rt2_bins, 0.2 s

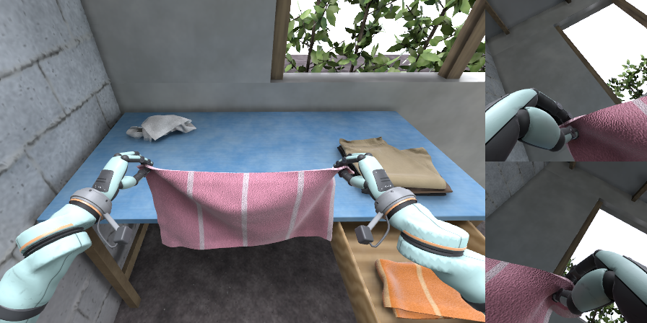R 535 -211 1050, 77 35 -54, 57 0 82, 0, tips 14 35 103, 17 42 104, 3 39 106. L 533 209 1050, 77 -34 -54, -57 0 -82, 0, tips 14 -37 103, 19 -48 106, 5 -44 104. Base. Head 0 32. Camera 150 0 1378, 78 0 -63, 0 -100 0

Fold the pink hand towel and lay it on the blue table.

0 129 128 112 128 128 128 255 128 128 128 128 128 128 128 128 128 129 128 112 128 128 128 255 128 128 128 128 128 128 128 128 128 128 128 128 128 128
